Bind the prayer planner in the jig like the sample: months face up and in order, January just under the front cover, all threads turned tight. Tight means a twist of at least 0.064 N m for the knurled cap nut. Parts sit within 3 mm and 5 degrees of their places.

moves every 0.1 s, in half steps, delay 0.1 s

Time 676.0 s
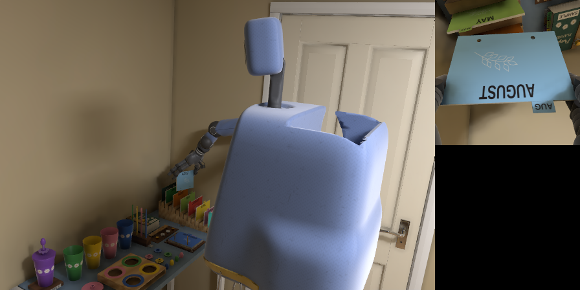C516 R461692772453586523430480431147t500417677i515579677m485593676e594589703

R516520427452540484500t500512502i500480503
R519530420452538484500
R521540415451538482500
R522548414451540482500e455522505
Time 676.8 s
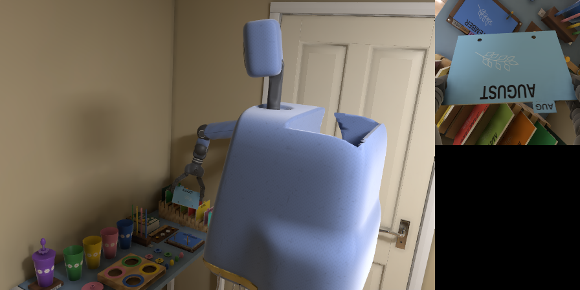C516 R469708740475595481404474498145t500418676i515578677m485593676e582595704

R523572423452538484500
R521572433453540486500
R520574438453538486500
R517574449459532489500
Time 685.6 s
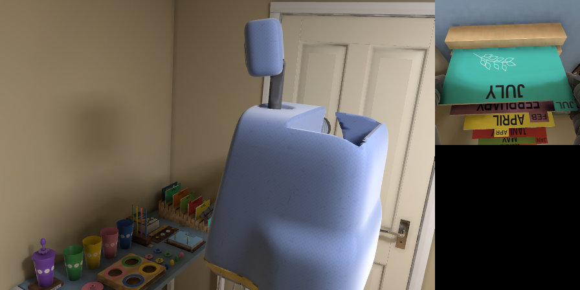C516 R507740752444577531445494417149t500413675i515575677m485594676e626595692

R501492497t500511503i500480502
R501476497t500514504
R500456496
R496434489497502499500
R488422479492506498500t500508503i500493502
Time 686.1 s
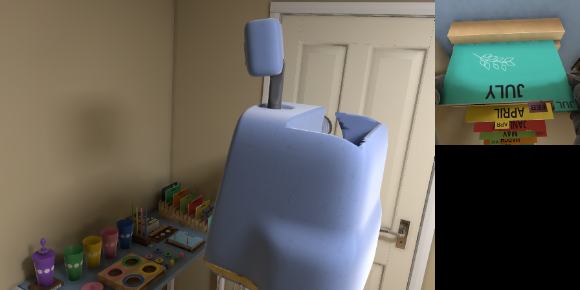C516 R507736752444577532444494417147t500414675i515574677m485594676e628593692

R481438474477516492500t500513504i500490502
R473464469463528487500t500516504i500486502
R470482467457536485500t500516504i500480503
R469490465454538485500t500516504i500480503
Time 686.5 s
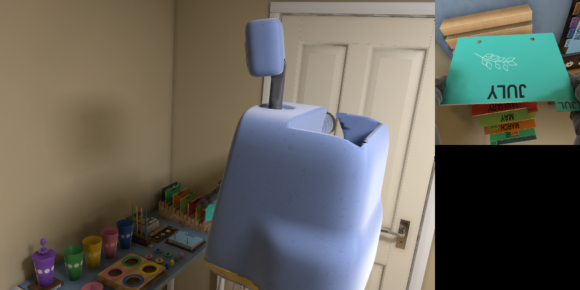C516 R503724747451584526434484427146t500417676i515578677m485594676e629590691

R468492460454536485500e433518529
R466494457454536485500
R462496453452540484500
R461502451453538483500
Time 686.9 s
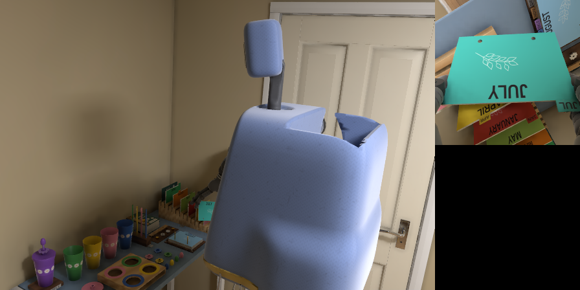C516 R497723739464593508415471455145t500418677i515578676m485594676e618593696

R463510455455536482500
R463512455454536485500
R465516455455536486500
R468520456455536486500
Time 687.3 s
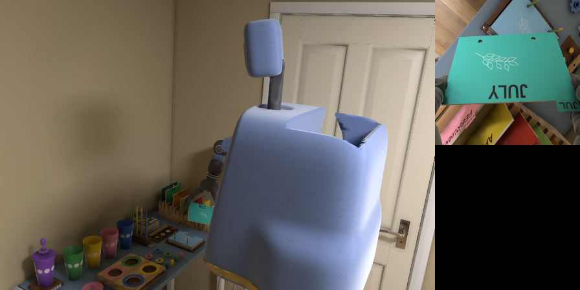C516 R490725730473596487405472487145t500418677i515578676m485594676e602598700

R469522458454536485500
R471524461457536485500
R473528465457536485500
R477532467455536486500
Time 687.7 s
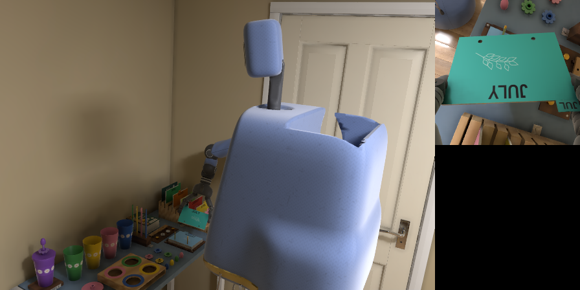C516 R482731719476588460405486527145t500418677i515578676m485594676e588606702

R480536472459534489500e440550495
R484540477466530489500
R490536483478518494500
R495530487
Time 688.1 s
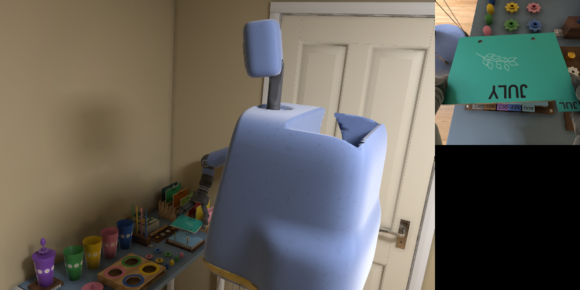C516 R477738713471577442413505549145t500418677i515578676m485594676e577616701

R501516493
R502502495
hold
hold
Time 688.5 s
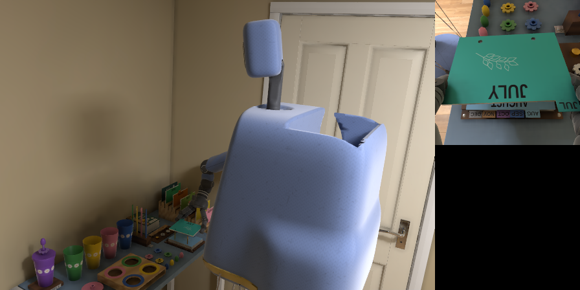C516 R476744712469573439416509553145t500418677i515578676m485594676e575619700

R500506496498504501500
R498512497497506502500
R500508496499504503500
R499498498501502502500
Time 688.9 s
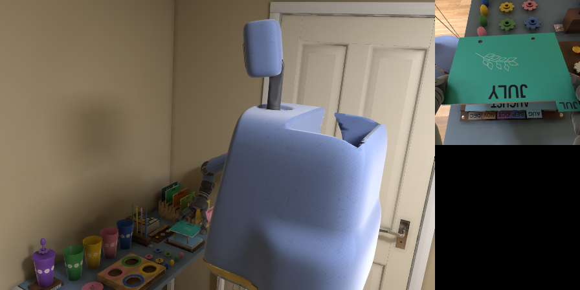C516 R476746711468572439417510555145t500418677i515578676m485594676e575621700

hold
hold
hold
hold
R502498495
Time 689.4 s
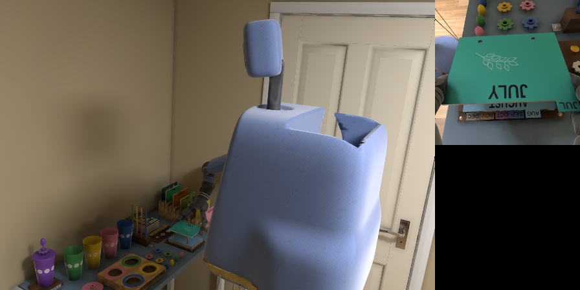C516 R475746712467572439418509556145t500418677i515578676m485594676e576621700

hold
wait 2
R501498497
R501502497
R502508495
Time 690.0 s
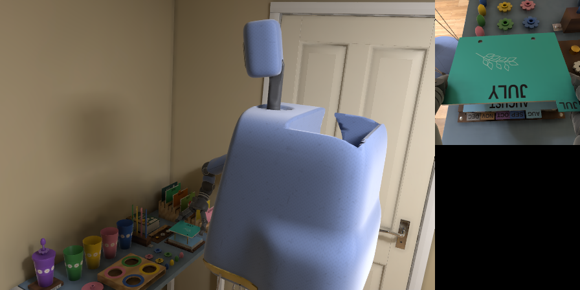C516 R475746711467572439418509556145t500418677i515578676m485594676e576621700

R502510495
R501510497503498498500
R501508497509500495500
R500506496510500494500
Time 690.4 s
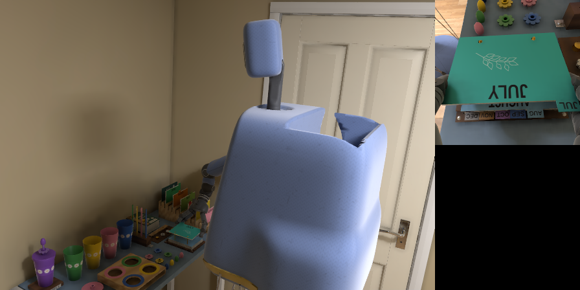C516 R476749711468573439417509555145t500418677i515578676m485594676e574623700

R501506497510500494500
R499502498
hold
hold
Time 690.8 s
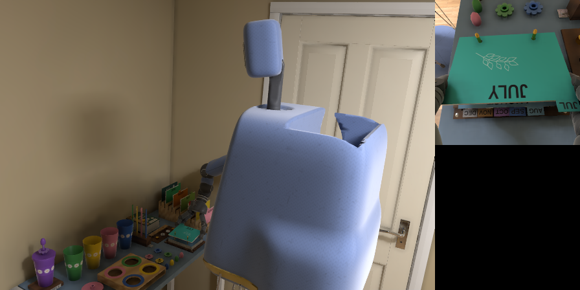C516 R475751711470578444418509556145t500418677i515578676m485594676e575622700

Rt500499500i500494502
Rt500499500i500498501
Ri500501500m500501499
R502494496t500501501i500501500m500503499
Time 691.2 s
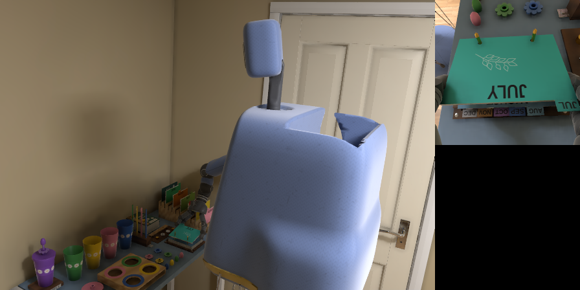C516 R475751711470578444418509556149t500415676i515579676m485594676e575622700

R501476497t500499501i500502500m500504498
R500454500503498501500t500497501i500503500m500505497
R494432513514488504500t500494500i500510501m500507495
R487418526523478508500t500491498m500504497e495448515
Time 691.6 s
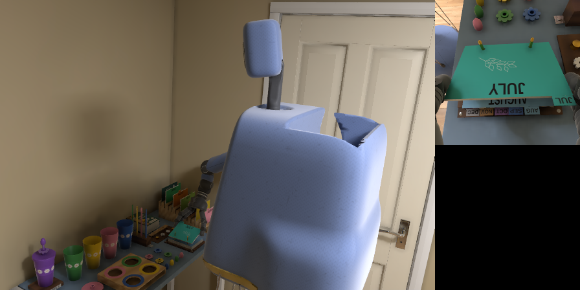C516 R475747712470578445417508556153t500413677i515583676m485597674e578620700

R480418541531468510500i500508500m500501500
R474426552538462511500t500497499m500497503
R471432562543460510500i500501500m500494504
R469436571543458510500m500493504
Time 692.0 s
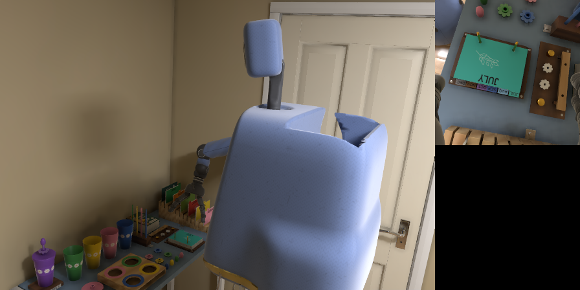C516 R471729723476589460406488532153t500405675i515594676m485600673e578608703

R467438576541458511500
R464442583541460511500
R462448586544460512500
R460452587544460512500
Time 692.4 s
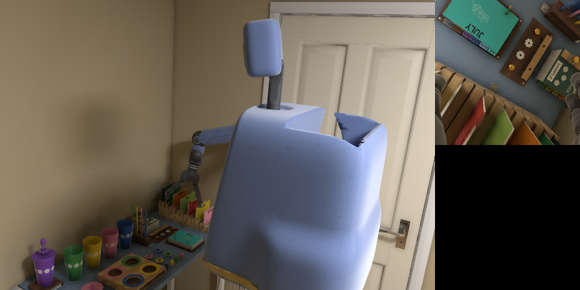C516 R463716742477596482403476495153t500405675i515594676m485594676e574600704

R462458586544460512500e480478502
R464464587545460514500e489484504
R465472584545460514500e492490502
R468480581543462515500
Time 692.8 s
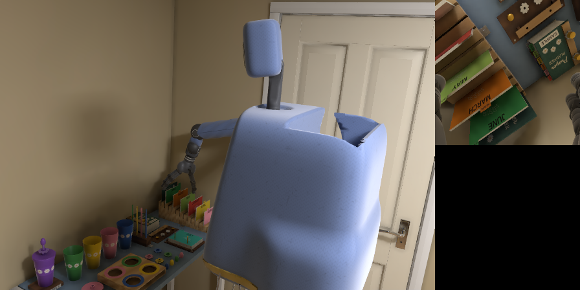C516 R456709760471596502411474462153t500405675i515594676m485594676e571594705

R469484575543462515500
R474498568545460514500
R476506559543460515500
R482518549540464514500
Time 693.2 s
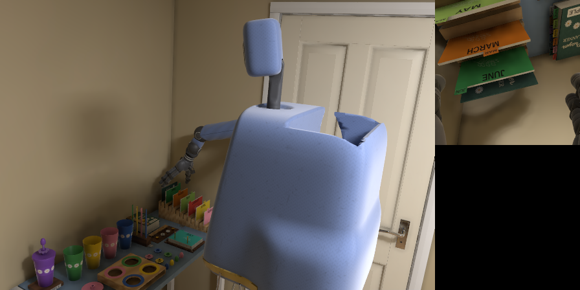C516 R449706778459589521430484430153t500405675i515594676m485594676e573594705

R487528533527478510500
R492532518512492505500
R497522506504498502500
hold
